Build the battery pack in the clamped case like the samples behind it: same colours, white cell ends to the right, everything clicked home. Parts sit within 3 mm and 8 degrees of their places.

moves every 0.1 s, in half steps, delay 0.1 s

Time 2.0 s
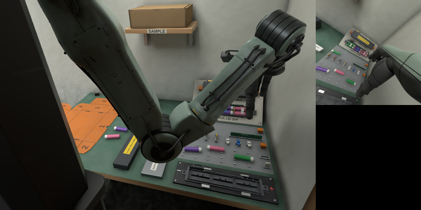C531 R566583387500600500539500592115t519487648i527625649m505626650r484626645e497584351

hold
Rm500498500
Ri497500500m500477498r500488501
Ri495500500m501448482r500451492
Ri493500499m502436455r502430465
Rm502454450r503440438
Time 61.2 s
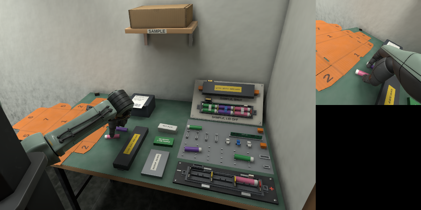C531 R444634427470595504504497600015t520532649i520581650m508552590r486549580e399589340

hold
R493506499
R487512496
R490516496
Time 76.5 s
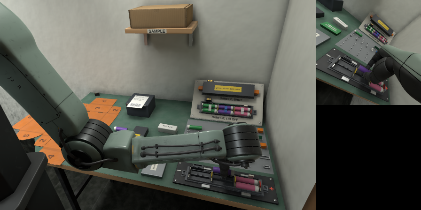C531 R545631364501600503536497593004t519540649i521572650m508554576r486551567e454581344

R500520500
hold
hold
Rt501509497i501491497
Rt500503499i500497499
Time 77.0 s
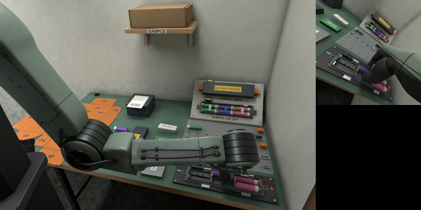C531 R545635364501600503535497593004t519540648i521572650m508554576r486551567e454581344

Rt500499500i500501500
hold
Rt500499500
Rt500497500i499503500m500498503r500499503
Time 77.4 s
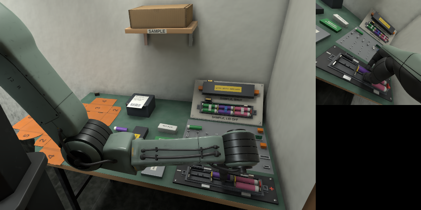C531 R545635364501600503535497593005t519539648i521572650m508554576r486551567e454581344

Rt500493500i499507500m500499504r500498507
Ri499507500m500499509r500497508
Rm500501506r500498508
Rm500500503
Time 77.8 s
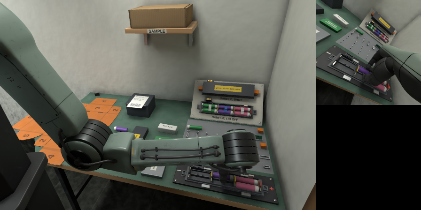C531 R545635364501600503535497593014t519533648i520580650m508553584r486548576e454581344

R500498500m500500503r500500503
R500482500r500500502
R494468503
R472468520502500504500m499500503
